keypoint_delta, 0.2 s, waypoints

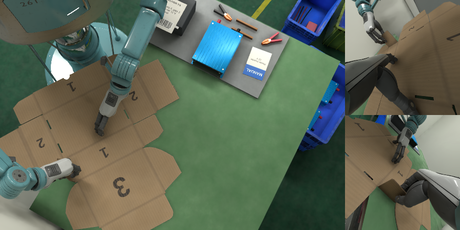R -329 1354 103, 6 99 -12, 88 0 47, 6, tips 15 34 124, 21 54 126, 4 55 126. L -205 1412 315, 0 100 -3, 47 3 88, 96, tips 15 37 105, 21 -130 107, 4 -131 108. Base. Camera 1408, 0 98 21, 100 0 0

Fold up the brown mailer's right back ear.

R501501499504500502494500497t500504500i500496499m500496499 L502515502500497503498501504t496492506i500500500m502513507 B500500500
